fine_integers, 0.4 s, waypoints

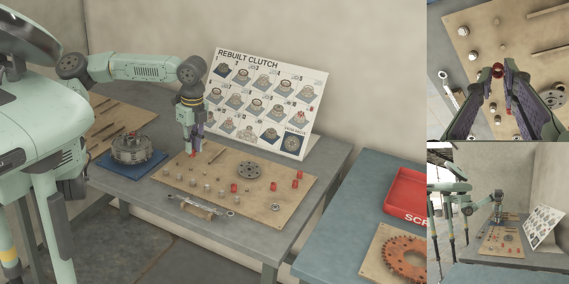R 607 -109 103, 0 -1 -100, 99 -15 0, 16. Base. Camera -301 -855 856, 68 50 -53, 61 -79 3
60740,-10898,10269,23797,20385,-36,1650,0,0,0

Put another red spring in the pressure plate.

58370,3453,13400,23369,21020,32,1223,-5,-3,-2
